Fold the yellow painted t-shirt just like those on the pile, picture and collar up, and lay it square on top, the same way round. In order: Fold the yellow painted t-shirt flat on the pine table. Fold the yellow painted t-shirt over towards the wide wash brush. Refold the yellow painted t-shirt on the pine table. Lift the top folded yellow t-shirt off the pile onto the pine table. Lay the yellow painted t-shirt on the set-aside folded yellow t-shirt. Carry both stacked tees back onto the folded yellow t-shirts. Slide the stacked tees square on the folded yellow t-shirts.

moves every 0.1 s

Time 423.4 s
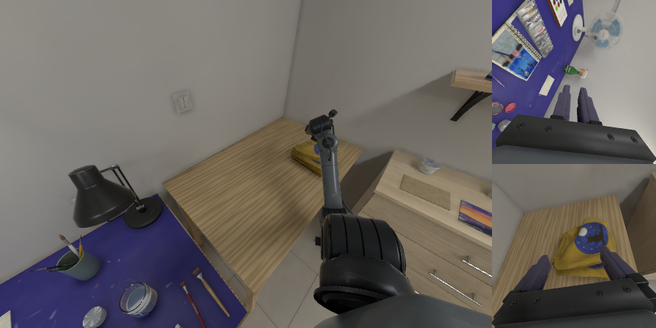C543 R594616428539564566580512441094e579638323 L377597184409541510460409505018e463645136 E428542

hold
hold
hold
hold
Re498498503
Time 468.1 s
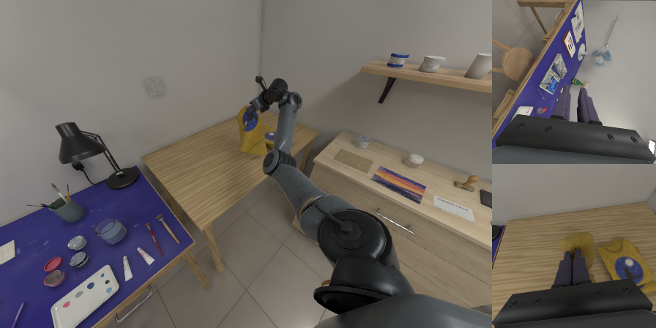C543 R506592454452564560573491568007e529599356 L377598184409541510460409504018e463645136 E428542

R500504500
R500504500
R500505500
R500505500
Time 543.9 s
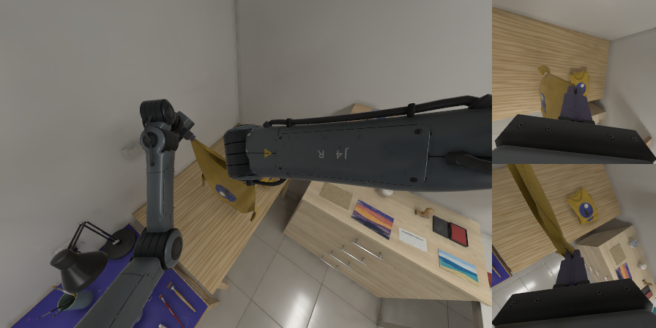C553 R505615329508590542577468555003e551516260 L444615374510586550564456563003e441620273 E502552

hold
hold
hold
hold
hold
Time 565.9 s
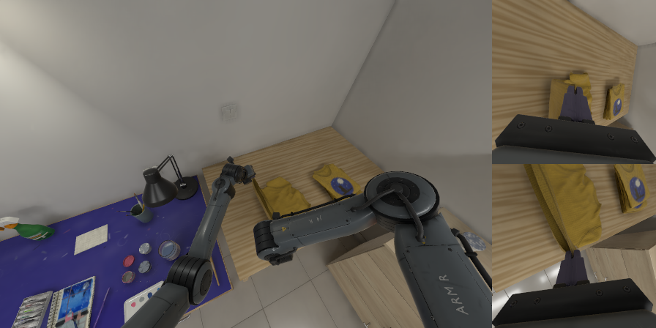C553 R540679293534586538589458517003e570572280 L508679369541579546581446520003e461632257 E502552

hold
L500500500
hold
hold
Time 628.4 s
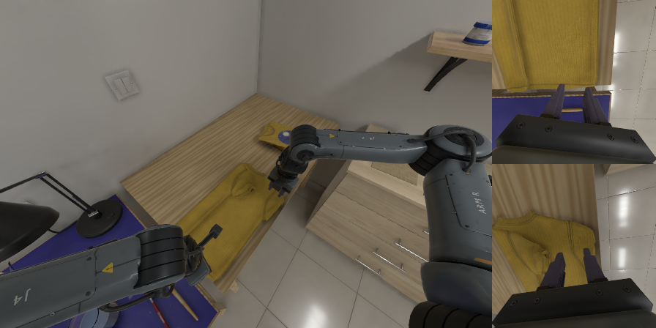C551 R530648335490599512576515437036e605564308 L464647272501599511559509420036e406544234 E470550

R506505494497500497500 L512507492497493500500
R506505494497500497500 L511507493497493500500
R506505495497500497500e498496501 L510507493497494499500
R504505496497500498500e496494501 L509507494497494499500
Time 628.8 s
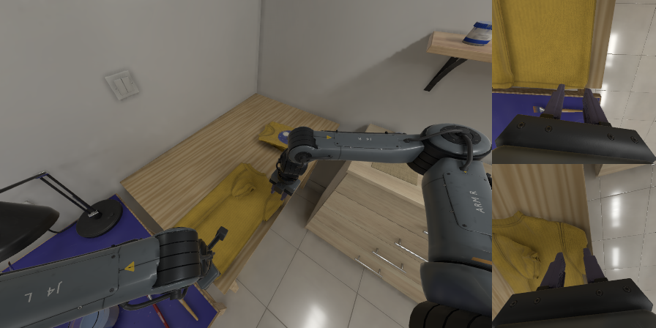C551 R533650333495600507577508437036e604563308 L470650269501600506568504427036e409546238 E470550

R504505497497500498500e497495501 L508507494497494500500
R505505497497500497500e495497502 L507506495497494500500
R504504497497500498500e497497501 L507506496498495500500
R502504497498500498500 L505506496498495500500
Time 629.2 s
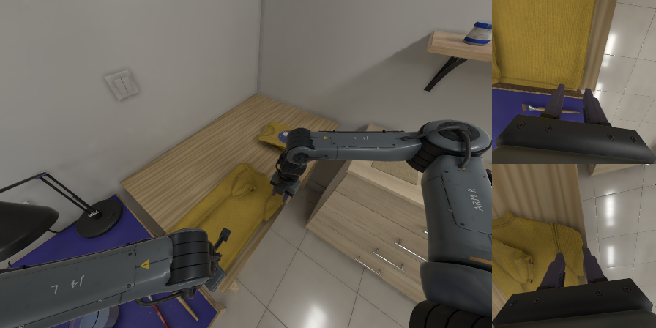C551 R534652331497600502577503437036e602561309 L473653267500600503574502432036e412548241 E470550

R502503497498500498500 L505505496498495500500
R503503497498500498500 L504504497498496500500
Re497497501
L501501500
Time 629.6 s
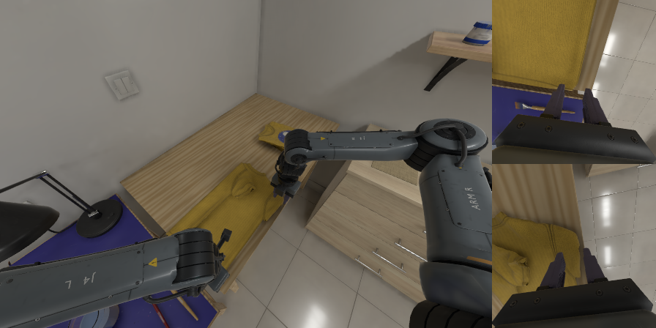C551 R535653330500600500577500437036e601561309 L474655265500600500577500437036e413550243 E470550

hold
hold
R500505500 L500504500
R500510500 L500508501
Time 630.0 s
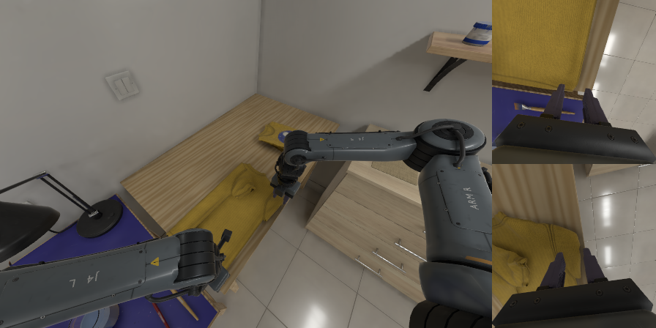C551 R535654330500600500577500437036e600561309 L474656265500600500577500436036e414551243 E470550

R501513500 L500512502
R501514501 L500513502
R501515501 L500513502
R501514501 L500513502
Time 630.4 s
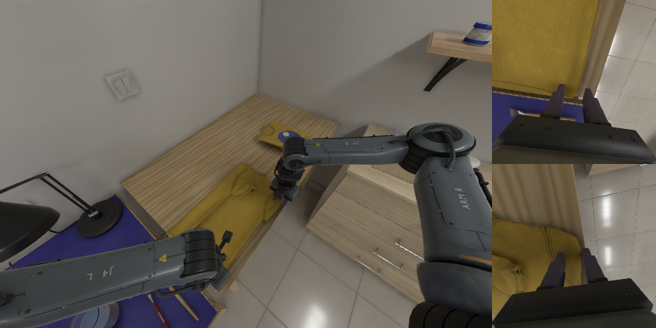C551 R535661331500600500577500437036e600564310 L474662266500600500577500436036e414555244 E470550

R500513501 L500512502
R501511500 L500510502
L500505501
R500501500
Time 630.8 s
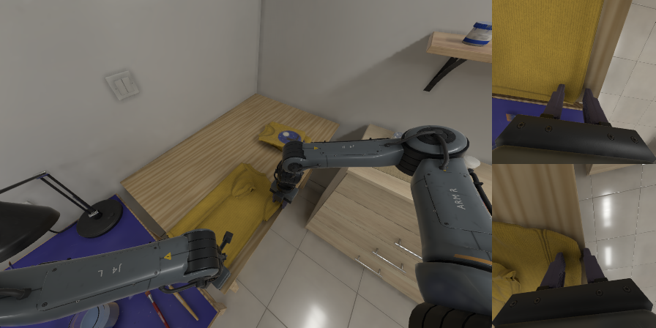C551 R536665331500600500577500437036e599566311 L474666267500600500577500436036e415558245 E470550

L500500500
hold
R500501500
R500502500 L500501500
R500503500 L500502500
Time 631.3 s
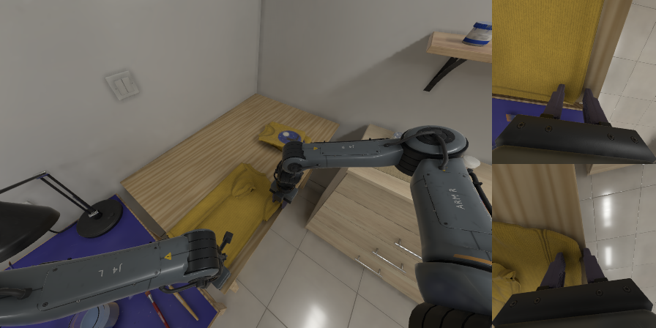C551 R536666331500600500577500437036e599566311 L474666267500600500577500436036e415558246 E470550

R500503500 L500503500
R500503500 L500503500
R500503500 L500503500
R500503500 L500503500
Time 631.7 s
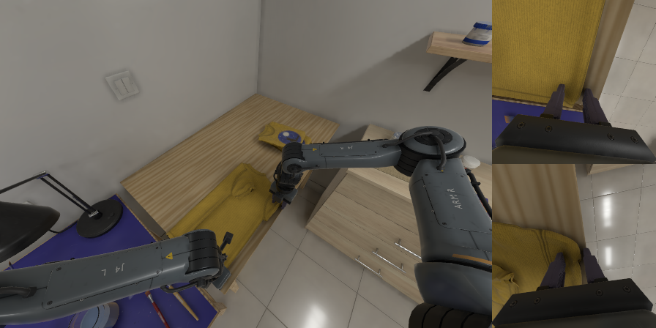C551 R535667331500600500577500437036e599567311 L474667267500600500577500436036e415559246 E470550

R501503500 L500503499
R501504500500500500495 L500503500500500500495
R500504500 L499503500
R499503501500500500494 L498503501500500500494
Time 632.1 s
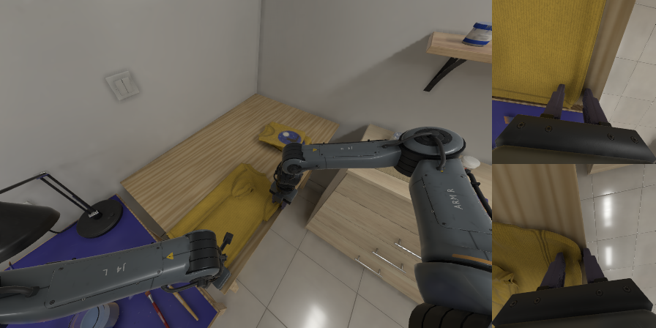C551 R535667331499600500577501437035e599567311 L474668267500600500577500436035e415559246 E470550

R498503502 L497502501
R499503501500500499494 L498502501499500499494
R498503501 L498502501
R499503500499500499494 L498502501500500500494
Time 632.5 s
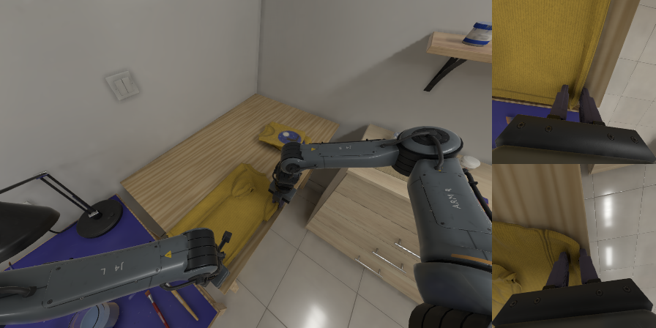C551 R534667332499600501577501437024e598567311 L473668268500600500577500436024e415559246 E470550

R498504501 L497503501
R498504501500500499494 L498503501500500500494
R498503501 L497502501
R499503500500500500496 L498503500500500499496
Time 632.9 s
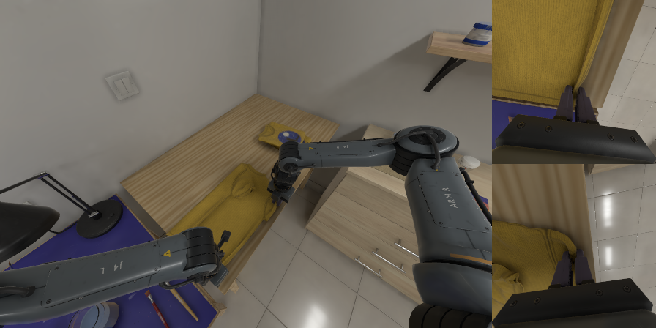C551 R533667333500600500577500437009e596567312 L472668269500600500577500436006e414559245 E470550

R498504500 L497503500
R499504500500500500497 L498502500499500500497
R499503500 L498502500
R499503500 L498503500500500500500
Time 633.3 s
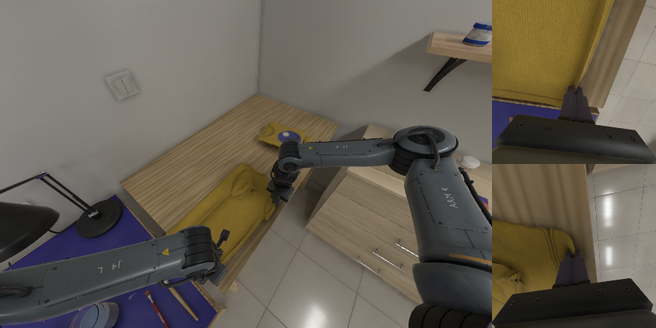C551 R533667333499600500577500437005e596567312 L472668269500600500577500437003e414559245 E470550

R499504500
R499504500500500500497
L499502499500500500504
hold
R500503499500500499504
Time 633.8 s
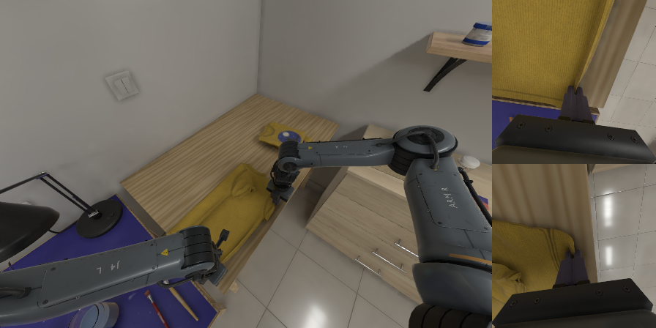C551 R533667333499600500578500437004e596567312 L472668269500600500577500437003e414559245 E470550

hold
hold
hold
hold
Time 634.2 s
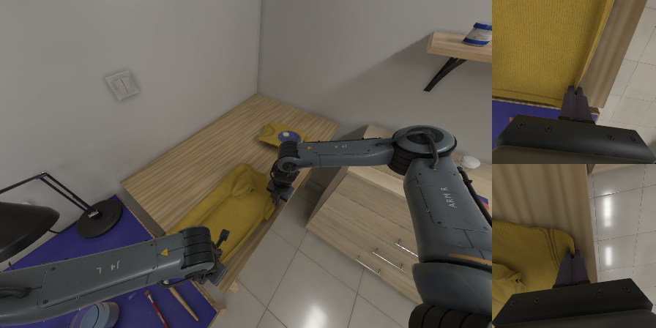C551 R533667333500600500577500437005e596567312 L471668269500600500577500437003e414559245 E470550

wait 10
R500503499 L500502499
R500502498 L500501499
R501501498 L501500498
R502500498 L502499498
R503499498 L502498498
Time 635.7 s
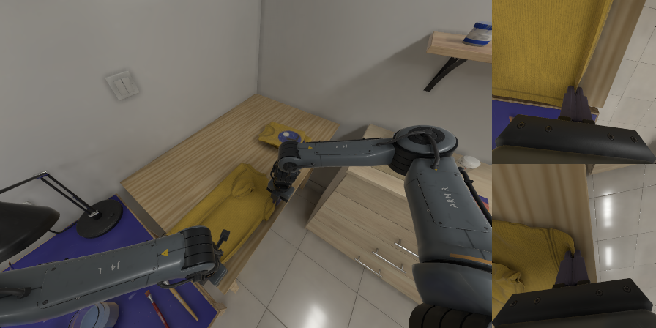C551 R533667333500600500577500437005e596567312 L472667269500600500577500437003e414559245 E470550

R503499498 L503498498
R504499497 L504498498
R505499496500501500500 L505498497
R507499496 L507499496
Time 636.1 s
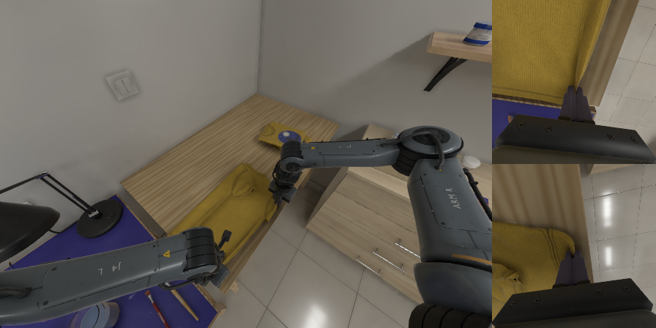C551 R535666332500600500577500436005e598567311 L474666268500600500577500437003e415559245 E470550

R508499496 L508500495
R509499496 L508500495
R508500495 L509499495
R508500495 L509499495
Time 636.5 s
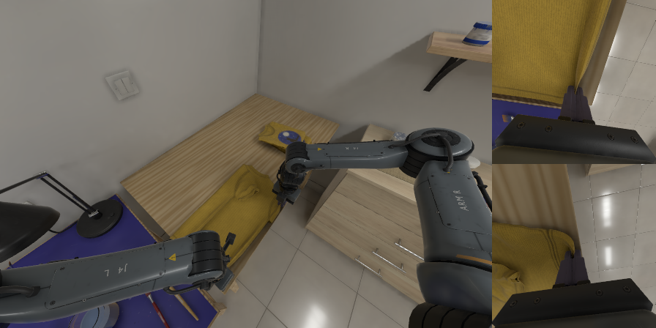C551 R538666330500600500577500436005e602567309 L476666266500600500577500437003e417559247 E470550

R509500495 L509500495
R509500495 L509500495
R508500495 L508500496
R507500496 L507500496
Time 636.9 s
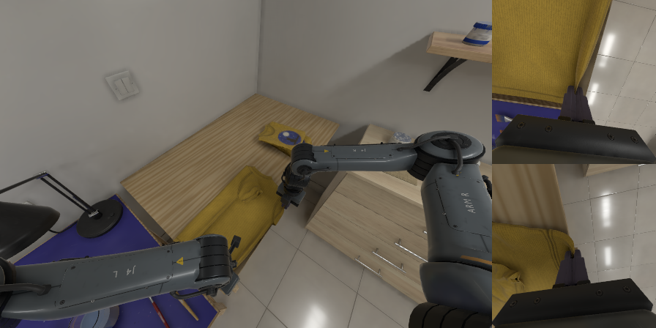C551 R542666327500600500577500436005e606567307 L481666264500600500577500437003e419559248 E470550

R507500497 L507500496
R507500497 L506500497
R506500497 L505500497
R503500498 L503500498
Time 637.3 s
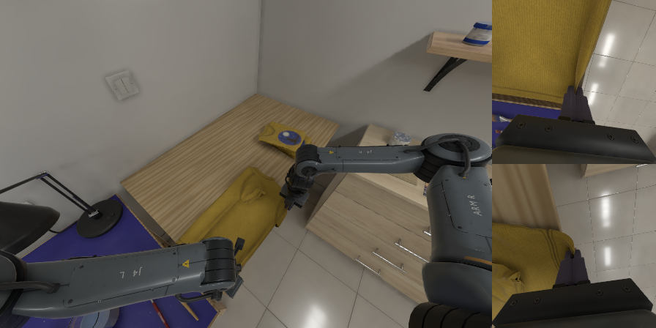C551 R545665326500600500577500436005e609568306 L483666262500600500577500437003e421560249 E470550

hold
hold
hold
R500497500499499500500 L500498500
R499495501499499499500 L500496501499500499500
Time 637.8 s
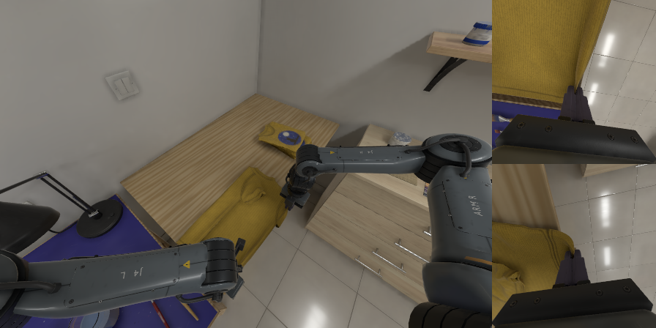C551 R545665326500600499577500437005e609568306 L484665262500600500577500437003e421560249 E470550

R498494502499500498500 L499496501498500498500
R497494502 L498496501498500498500
R497493502498500499500 L498495501499500498500
R497493502498500498500 L498495502499500498500
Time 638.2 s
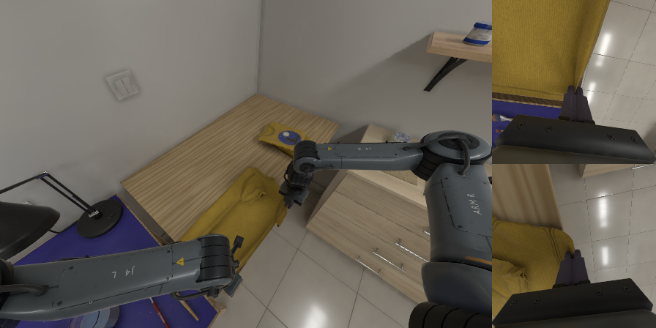C551 R544662327502600498577497437005e607566307 L483663263503600498577496437003e418559248 E470550

R496492503499500498500 L498495502498500498500
R496492503499500498500 L497494502498500498500
R495492503498499498500e490490504 L497494502498500497500
R495492504498499498500e488488504 L497495503498500497500
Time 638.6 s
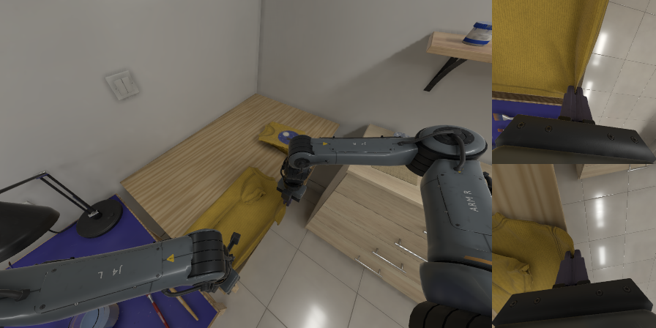C551 R542658328505600495578493437005e603563309 L482660263507600495577492437003e415558246 E470550

R494492505498500497500e487489505 L496495503498500497500
R494492505e484490505 L496494504498500497500
R493493505498500498500e486489504 L496494504497500497500
R494493505498500497500e485489504 L495495503497500497500
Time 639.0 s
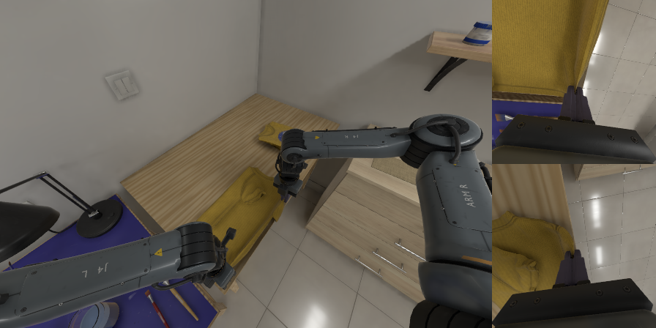C551 R539655330508599493577489437005e597558311 L480658265511599491577486437003e412557243 E470550

R493493506498500497500e484490504 L495495503498500497500
R492493507498500497500e482490504 L494495504498500497500
R491494507498500497500 L494496505498500497500
R491494507498500498500 L494496505498500497500
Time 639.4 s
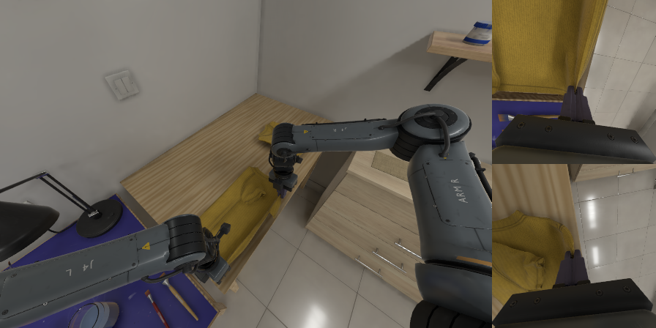C551 R536652333513599489577484438005e589555313 L478656267515598488576480438003e409557241 E470550

R491495507498500498500 L494497505497500497500
R491496508498500497500e479493503 L494497504497500497500
R490496508498500497500e476490502 L494498504498500497500
R489497508498500498500e478491501 L493499505498500497500
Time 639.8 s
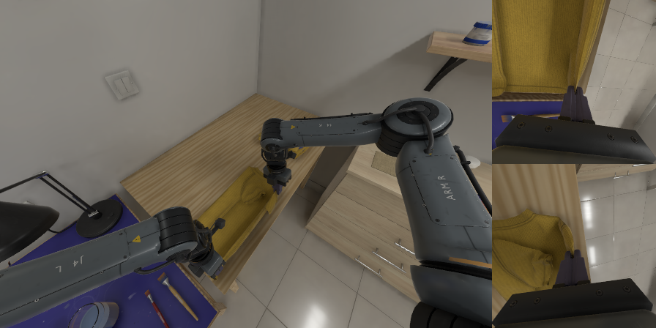C551 R532650337516598486576479438005e580552314 L475654269520597484575475438003e407557240 E470550

R490498507498500498500 L494499505497500497500
R491499507498500497500 L494499505497500497500
R491500508498500497500 L494500505498500497500
R490500508499500497500e476497500 L493501505498500497500
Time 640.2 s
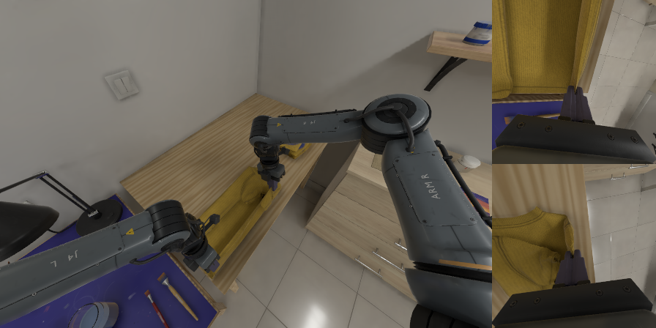C551 R528649340519597483575475439005e570551315 L473654271523595481574470440003e405558239 E470550

R490501507499500497500e475496499 L494501505497500497500
R491502507498500498500e476499499 L495501505497500497500
R492503507498500498500 L495502504498500497500
R492504506498500497500 L495503504498500497500
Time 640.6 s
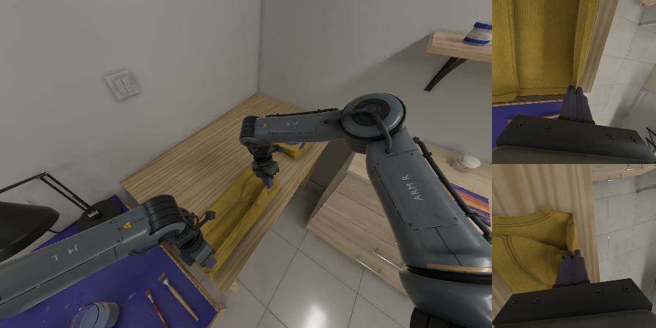C551 R524650343523595481574470440005e559551315 L470655274528593477572463441003e405559238 E470550

R492505505498500497500 L495504504498500497500
R492504506498500498500 L495504504498500497500
R494505506499500498500 L495504503498500497500
R494506505499500498500 L496504503498500497500
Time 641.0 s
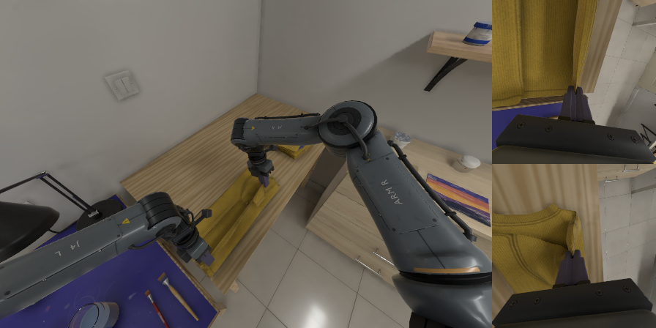C551 R520652346526594478573466441004e550554314 L468657275532591474570458442003e404561238 E470550

R494506504498500498500 L497504503498500497500
R495506504498499497500 L496504503498500498500
R496506504 L497504502498500498500
R496506503499500498500 L497505502498500497500
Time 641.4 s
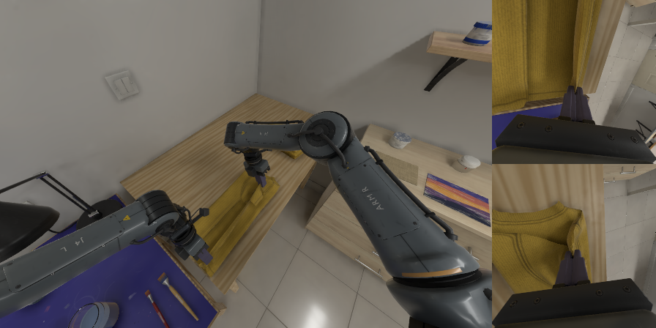C551 R518655348530592476572462442004e541559313 L466658277536589471568454444003e405563239 E470550

R497506503498500498500e480508494 L498505502498500497500
R497507502498500498500 L498504502498500498500
R497506502499500498500 L498504501498500498500
R498506502 L499504501498500498500
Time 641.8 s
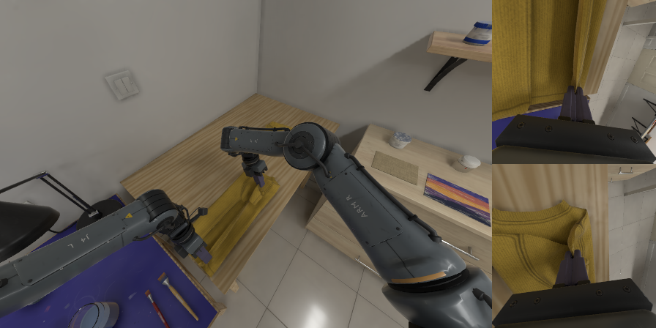C551 R517658349532591473571458443004e533563311 L465660277539586468567450445003e405565240 E470550

R498505501499500499500 L499504501
R499505500499500499500 L499504501499500499500
hold
hold
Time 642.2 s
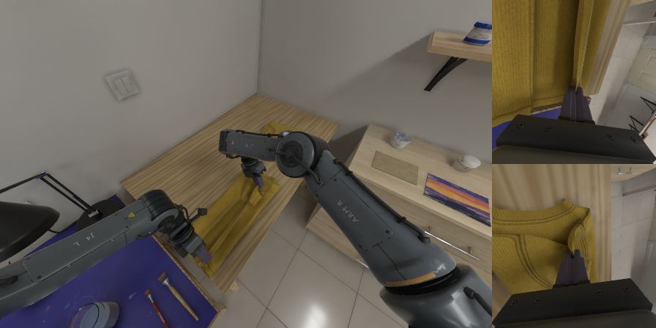C551 R516660349533590472570457443004e530567310 L465662278540585466566448446003e406566241 E470550

hold
R500500500
hold
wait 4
R499500501 L499500500498500497500
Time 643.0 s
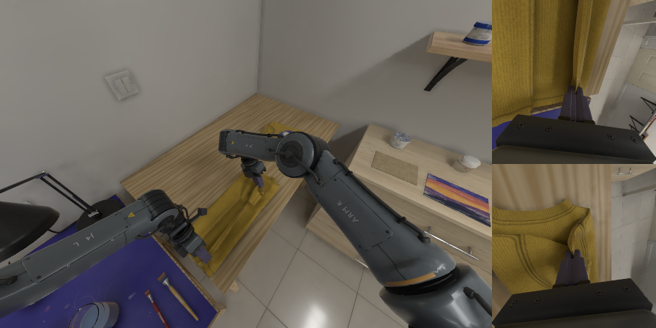C551 R516660349533590472570457443004e530567310 L465662278540585467566448446003e406566241 E470550

R499501501501500500500 L499500500497500495500
R499502501501500501500 L499500500496500495500
R500501501501500502500 L499500500495500494500
R500501501502500502500 L499501500495500494500
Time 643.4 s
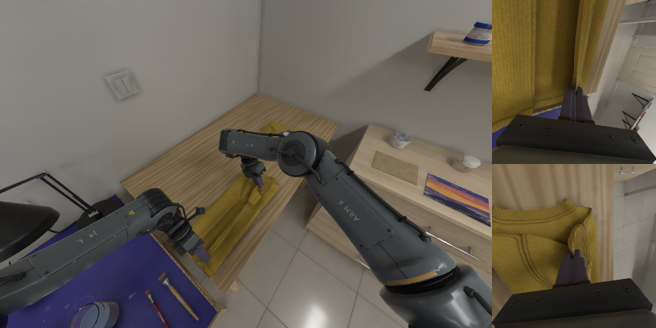C551 R516660350532591474571459443004e532567311 L464662278547580462561440449003e407568241 E470550

R499501501502500502500e510490504 L498500500495500494500
R499501500501500502500 L498500500495500494500
R499501500501500502510 L498500500497500495510
R499501500501500501505 L500500500498500497506
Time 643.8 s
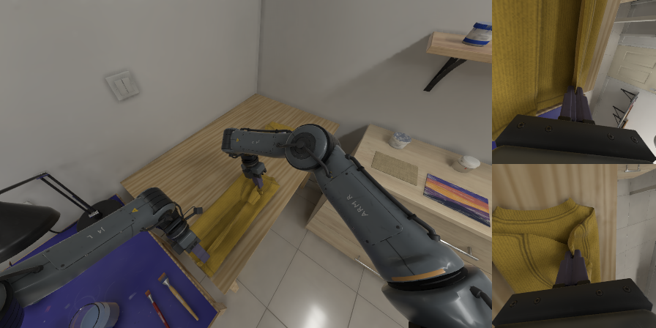C551 R515661350529593476572462442004e536564312 L463662278553573457556431453003e409570243 E470550

hold
L500500500
hold
hold
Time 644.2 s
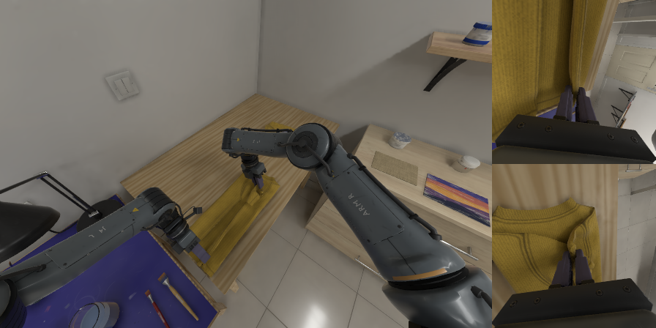C551 R515661350529593476572463441012e536564312 L463662278554572456555430454012e409571243 E470550

hold
hold
R500500500500500500505 L500500500500500500505
hold
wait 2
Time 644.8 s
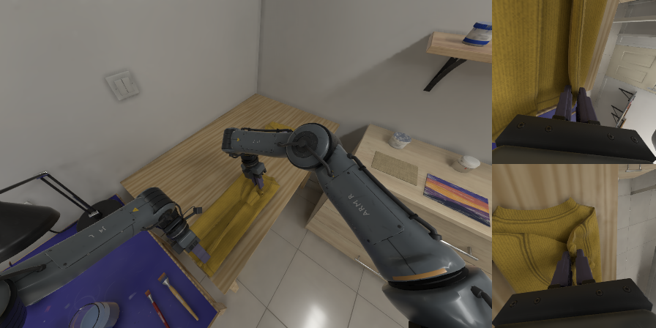C551 R515661350529593476572463442014e536564312 L463662278554572456555430454014e409571243 E470550

hold
R499500502501500501500 L498499501
R497500503501500502500 L496498502
R495499504502500503500 L495498504
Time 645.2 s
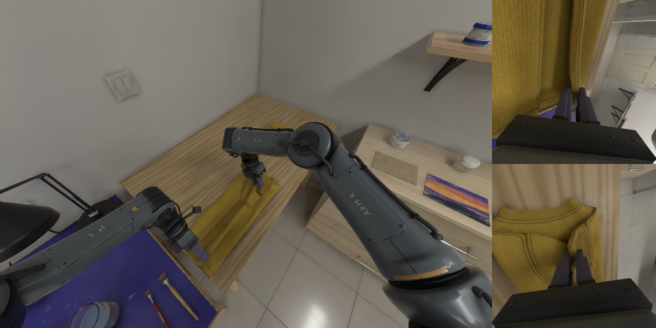C551 R514661351527594478573465441014e537564312 L462662279554572456555430454014e410570243 E470550

R494499504502500503500 L495498504
R494499505503500503500 L495498504
R493499505503500504500 L494498504
R493499505503500504500 L494497505
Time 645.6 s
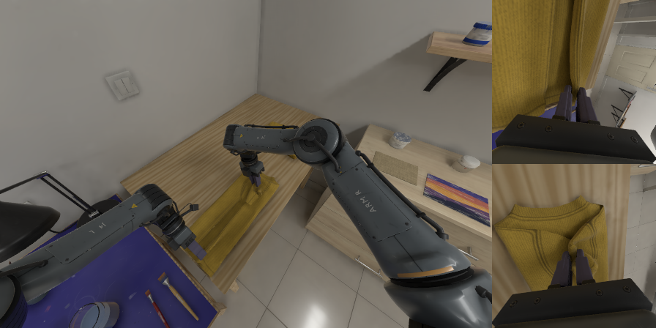C551 R512661353522596482574471440014e540563313 L460661281554572456555430454014e411569244 E470550

R494499505503500503500 L495497505
R494499505502500503500 L495497504
R494499505502500504500 L494497504
R495499504502500503500 L495498504
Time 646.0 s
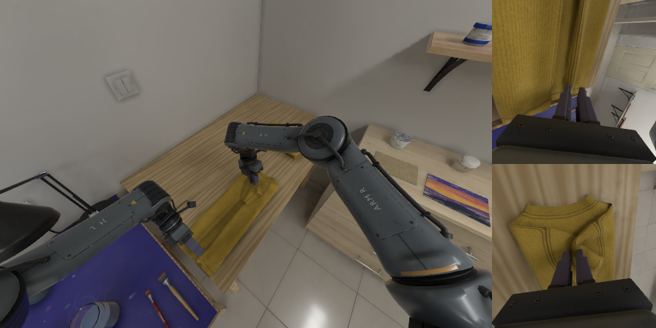C551 R509660355517597485576477439014e542562314 L457659283554572456555431454014e412568245 E470550

R496499503502500502516 L497498503500500501516
R498497500502500503500 L498496502502500503500
R501494497502500503500 L499493503504500505500
R502491496503500503500 L500491503505500506500
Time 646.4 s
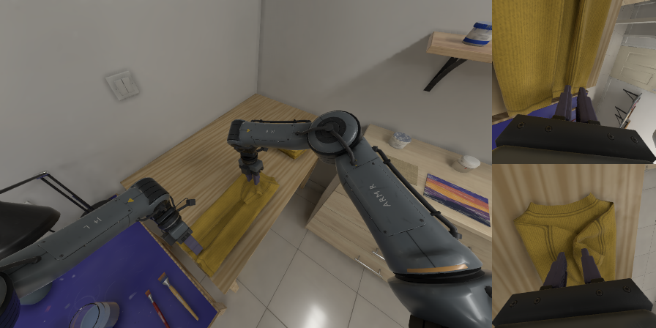C551 R508658355514598489576482438030e547560315 L457657284550576459559436451016e412565245 E470550

R501489496503500504500 L500490504506500507500
R501488495503500504500 L500488504506500508500
R501487494503500504500 L500487504506500508500
R502487494503500505500 L500487504507500508500
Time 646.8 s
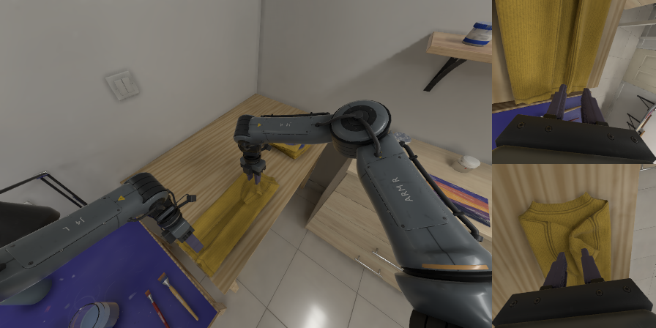C551 R509653353507600494577491437030e557554315 L457652286540585467566448446030e409559242 E470550

R502488494503500505500 L500487504507500509500
R501487494503500504500 L500487504507500509500
R502487495503500504500 L500487504506500508500
R501488495503500504500 L499487504506500508500
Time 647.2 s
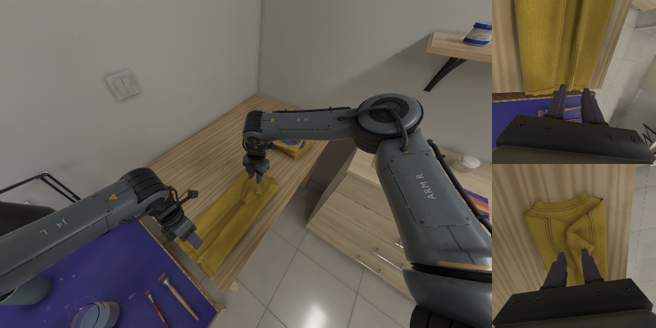C551 R510647350501600499578499437030e567551315 L457646287529593476572463441030e408553239 E470550

R502490495503500504500 L500488504506500507500
R501491495503500504500 L500490503505500506500
R501492496502500503500 L500492503504500506500
R500495498 L500495502
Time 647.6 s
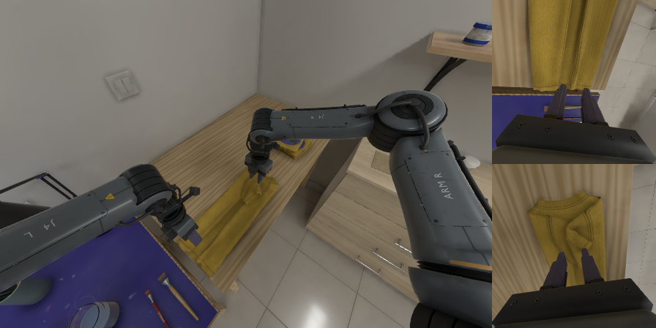C551 R510643348496600503578505437030e574549314 L457642289520597484575474439030e409548238 E470550

R500498500
hold
hold
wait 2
R501504497500500500506
